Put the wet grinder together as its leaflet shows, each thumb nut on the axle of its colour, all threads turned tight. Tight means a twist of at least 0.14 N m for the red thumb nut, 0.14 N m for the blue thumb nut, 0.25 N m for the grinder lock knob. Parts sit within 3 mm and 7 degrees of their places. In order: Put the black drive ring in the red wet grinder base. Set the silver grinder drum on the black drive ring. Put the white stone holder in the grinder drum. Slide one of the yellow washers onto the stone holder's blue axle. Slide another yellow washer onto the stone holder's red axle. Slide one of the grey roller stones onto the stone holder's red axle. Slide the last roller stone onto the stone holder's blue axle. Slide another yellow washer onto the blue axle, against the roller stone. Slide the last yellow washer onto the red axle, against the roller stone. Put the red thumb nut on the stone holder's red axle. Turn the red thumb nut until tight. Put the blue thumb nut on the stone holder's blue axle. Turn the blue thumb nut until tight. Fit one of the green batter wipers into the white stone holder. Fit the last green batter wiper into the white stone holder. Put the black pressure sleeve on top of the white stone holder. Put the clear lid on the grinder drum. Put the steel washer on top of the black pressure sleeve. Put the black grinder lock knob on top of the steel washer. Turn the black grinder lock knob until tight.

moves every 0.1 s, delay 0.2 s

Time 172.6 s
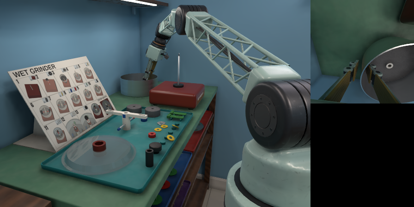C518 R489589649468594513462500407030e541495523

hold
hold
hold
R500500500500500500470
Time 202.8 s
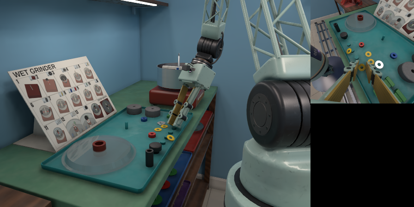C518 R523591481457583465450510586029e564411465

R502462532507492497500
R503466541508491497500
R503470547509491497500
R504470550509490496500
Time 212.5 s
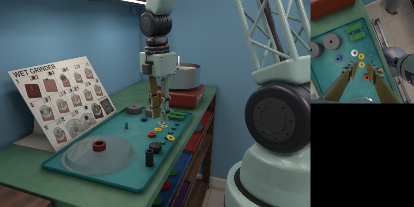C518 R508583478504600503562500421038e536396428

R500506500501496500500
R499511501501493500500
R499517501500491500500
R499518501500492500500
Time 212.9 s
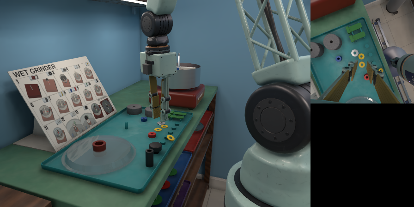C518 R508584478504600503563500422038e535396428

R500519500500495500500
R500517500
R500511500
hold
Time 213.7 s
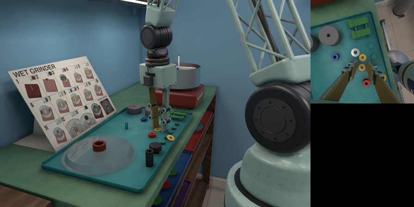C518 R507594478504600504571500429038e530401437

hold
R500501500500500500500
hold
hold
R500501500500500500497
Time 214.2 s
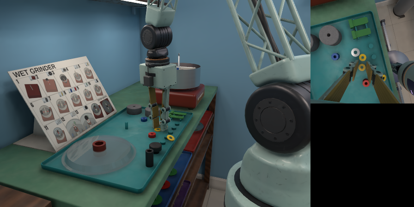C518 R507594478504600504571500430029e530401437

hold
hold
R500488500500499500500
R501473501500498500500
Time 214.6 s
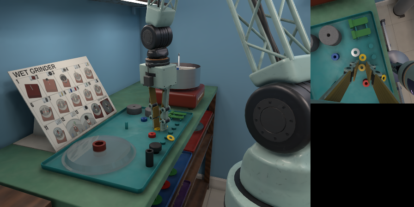C518 R507594478503600504571500430029e530401437

R502458504500497500500
R502454509500497500500
R503453515499496500500
R505456520499496500500
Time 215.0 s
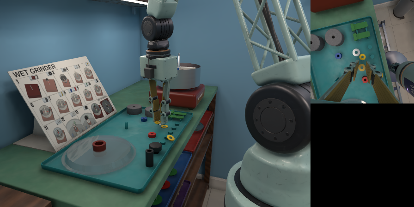C518 R508584479503600504573500432029e536396429

R507461528499496500500
R509465534499496499500
R511470541499495499500
R512474546499495499500
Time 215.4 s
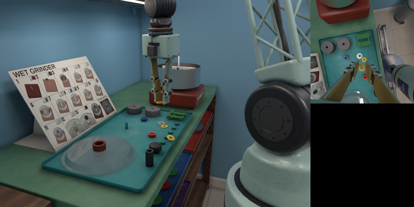C518 R510566487502600504577501436029e546390419

R514476550500495500500
R514478553500495500500
R515479555501495499500
R514480555501496499500
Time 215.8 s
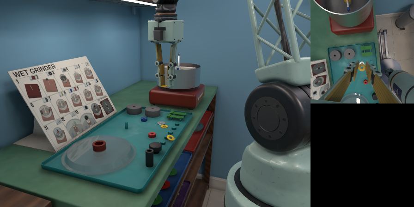C518 R515554504501600501581500441029e550391423

R514480554501496499500
R515479554501495500500
R515480555501495500500
R515479554501495499500
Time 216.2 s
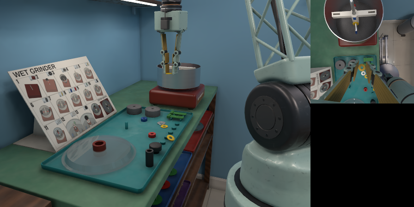C518 R521545526501600500585500447029e552395433

R514479555501495499500
R514480555501495500500
R515480554502495500500
R514480554502496500500
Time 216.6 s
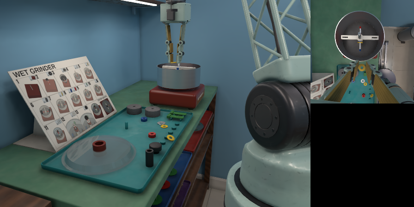C518 R528536548501600499588499453029e554400446

R514480552501496500500
R513483548501496500500
R509491536501497500500
R506500522502498500500
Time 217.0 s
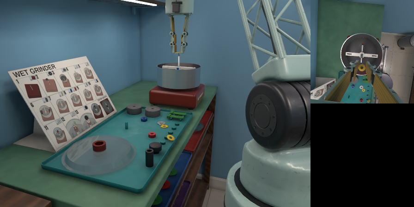C518 R534528569500600499591500459029e556408459

R503513511
R501520503
R499526500
R499527498
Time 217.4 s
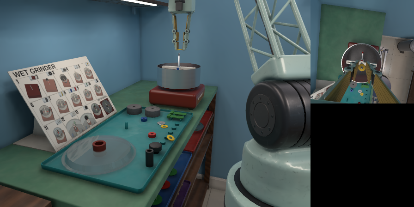C518 R537527580499600499593500462029e557413468

R498524497
R498519496
R499513497
R500512498
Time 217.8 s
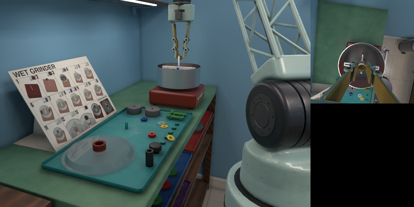C518 R537538579500600500593500462029e556415469

R500511500
R500510500
R500507500
hold
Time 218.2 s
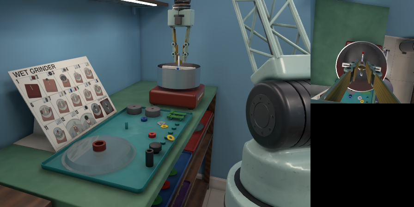C518 R537543578500600500593500462029e556415470

hold
R500501500
R500502500
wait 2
R504499512500499500500
R508497524
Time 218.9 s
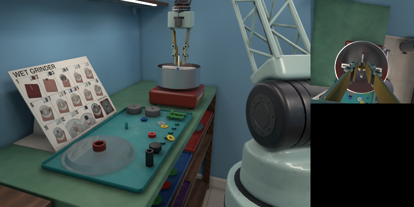C518 R537544578500600500593500462029e556416470

R512503534
R512513535500499500500
R510527528
R506535516
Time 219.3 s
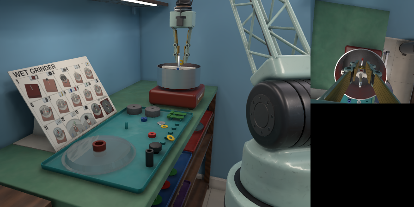C518 R540545588500600500593500463029e557420476

R502533506
R500526501
R500514500
R499505499
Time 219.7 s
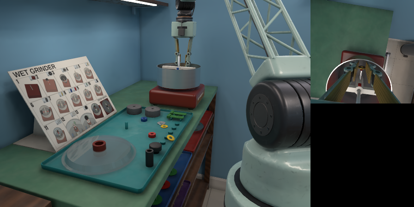C518 R542558594500600499593500464029e558429486

R498500497
R497499494
R497499490
R496500486
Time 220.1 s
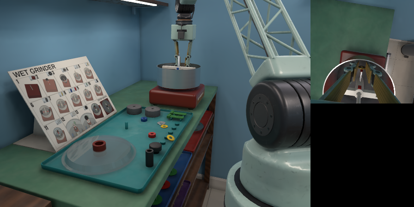C518 R542560593500600500593500464029e557429486

R493500481
R492500478
R492500479
R495500484
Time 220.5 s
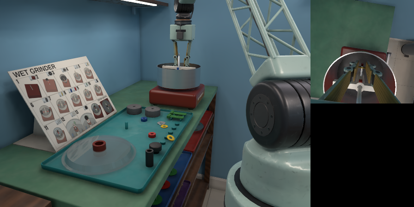C518 R540560587500600501593500464029e556425482

R497500491
hold
hold
R500500501499500500500
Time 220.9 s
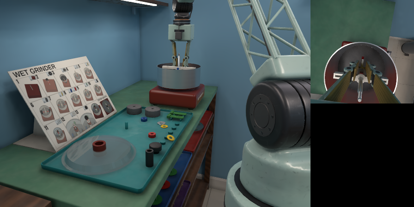C518 R538560581500600501593500464029e555421477

hold
hold
R500500500500500500509
hold
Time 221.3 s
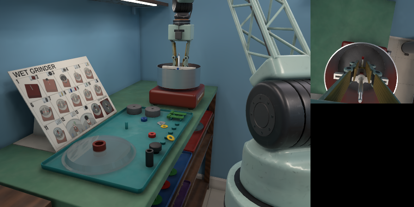C518 R538560581500600500593500464029e555422477

hold
hold
hold
hold
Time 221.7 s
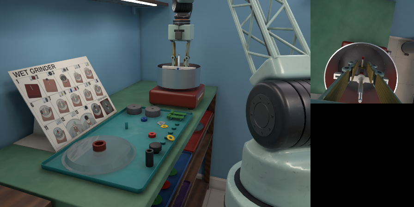C518 R538560581500600500593500464038e555422478

hold
hold
hold
hold
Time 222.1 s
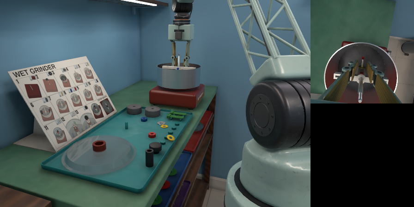C518 R538560581500600500593500464038e555422478

hold
hold
R500488500
R500474500
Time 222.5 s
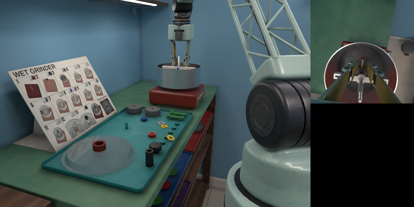C518 R538560581500600500593500464038e555422477

R500457499
R499451499500500500540
R496453494500500500540
R493461488499500500540
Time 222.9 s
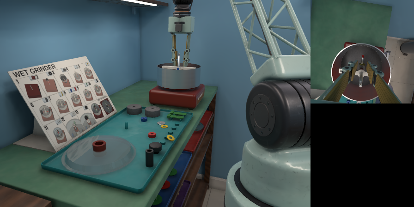C518 R538548581500600501593500464038e556419474

R486478476499500500540
R481492466499500500530
R476503457
R474508453
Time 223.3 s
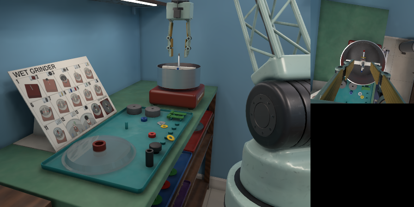C518 R533534574499600501593501464075e555412465

R472509451
R472510451
R472510451
R473510451
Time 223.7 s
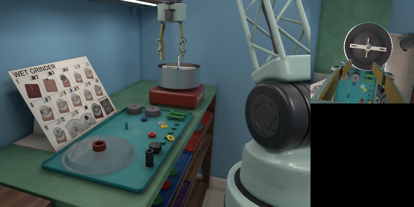C518 R522537555500600502593500464084e551404452

R473510451
R473510451
R474512453
R476515456
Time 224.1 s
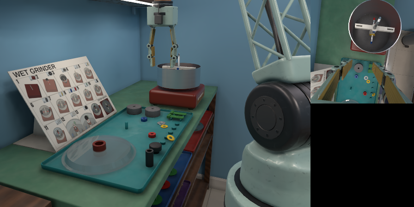C518 R510542535500600502593500464084e547398440

R480523465
R485533475
R492545488
R498552496
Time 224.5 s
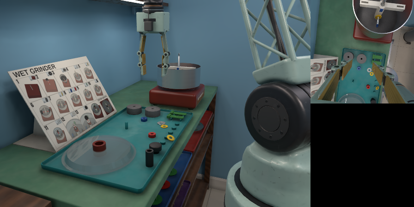C518 R501549519500600502593500464084e543395432

R500554500499501501500
R500552500
R500541500
R501528500
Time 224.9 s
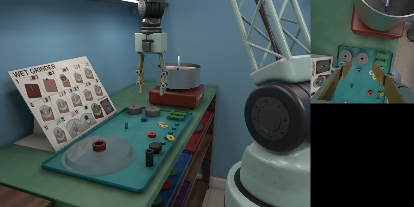C518 R499571517500600500593499463084e537401441

R500513500
R500504500
hold
hold
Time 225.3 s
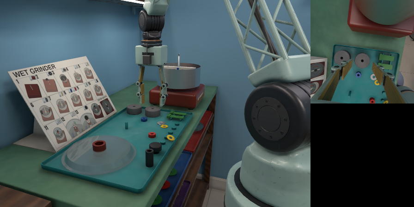C518 R499581517500600500593500463084e534406449

hold
R500511500
R500522500
R499528500
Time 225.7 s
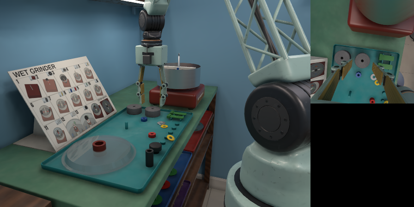C518 R499581517500600500593500463084e534406449

R499522500
R500513500
hold
hold
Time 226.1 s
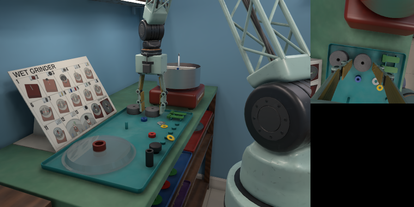C518 R499591517500600500593500463084e531410455

hold
hold
R499500500500499500486
hold
hold
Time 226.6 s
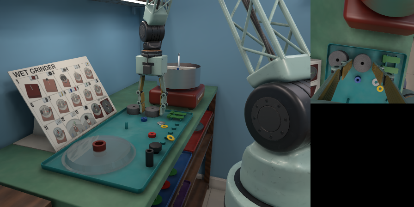C518 R499591517500600500593500463084e531411455

hold
hold
hold
R500500500500500499497
hold
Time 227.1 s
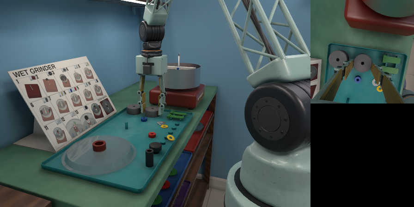C518 R499591517500600500593500464072e531411455

hold
R500488500
R500473500
R500455500
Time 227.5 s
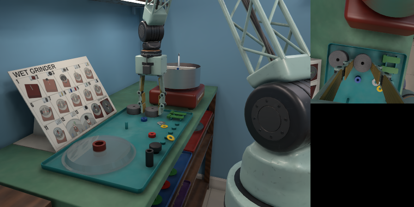C518 R499591517500600500593500464071e530411455

R500446501
R501443502
R502444504
R504448508
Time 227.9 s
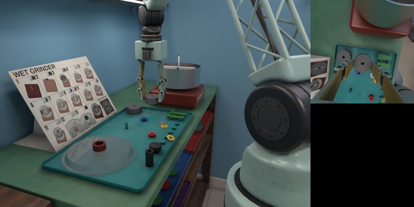C518 R499573517500600501593500464071e535404446

R507451512
R510456517
R512460521
R514463526
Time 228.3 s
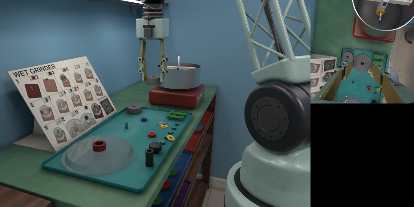C518 R502552520500600500593500464071e542397435

R516467530
R519471534500500500500
R522475538
R525478543
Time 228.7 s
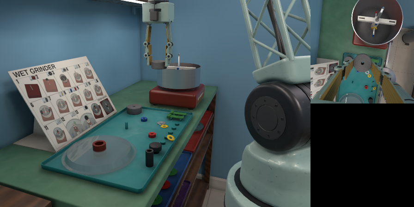C518 R508537531500600500593500464071e547396435

R526481546
R527483548
R527483548
R527483548
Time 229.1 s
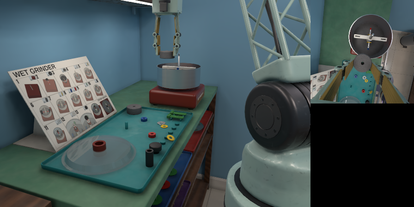C518 R518528549499600499593500464071e550399443

R527483548
R527483547
R525487543
R518499531
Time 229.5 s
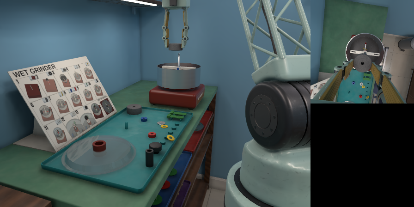C518 R530521568499600498593500464071e554406456

R510514518
R503524508
R501527503503500499500
R499526499505500498500
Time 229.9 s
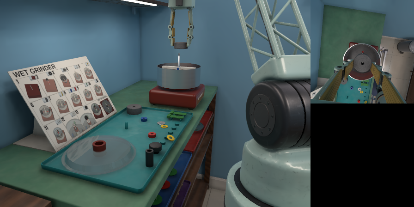C518 R537522580499600499593500464071e557413466

R498524495506500498500
R496521492506500498500
R496517489506500498500
R496514491
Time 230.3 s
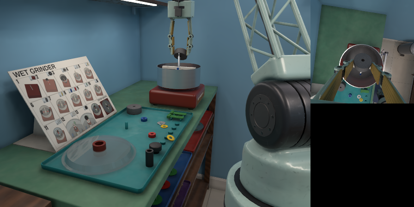C518 R537533579502600504593500464072e556412466

R498510492
R498506496500500500500
hold
hold
